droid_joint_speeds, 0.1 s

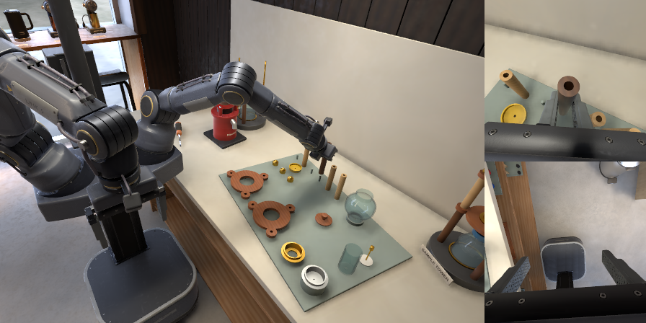R joints -33 38 -14 75 -11 76 25, 511 -57 318, 0 0 -100, 0 -100 0, 110. L joints 11 57 -58 76 -18 27 80, 417 698 138, -12 68 -72, 99 17 0, 19. Torso joints 579. Base. Camera 941 -128 781, -63 50 -60, 60 80 4

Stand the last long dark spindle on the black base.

[0.00, -0.01, 0.00, 0.00, 0.00, 0.00, 0.00, 0.00, -0.12, -0.29, -0.04, 0.02, -0.04, 0.20, -0.17, 1.00, -0.001, 0.000, 0.000, 0.00]
